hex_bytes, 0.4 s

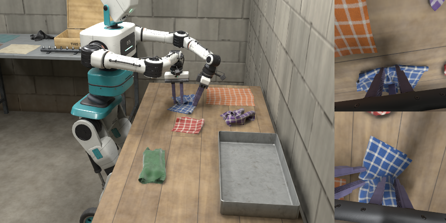R 61 853 2043, 7 100 0, -99 7 10, 27. L 154 854 2029, -34 94 3, -10 0 -99, 33. Base. Camera 876, 0 41 91, 100 0 0

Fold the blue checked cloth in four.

80C7FC79A800800800BC87E18007AA800800800BC1800800800
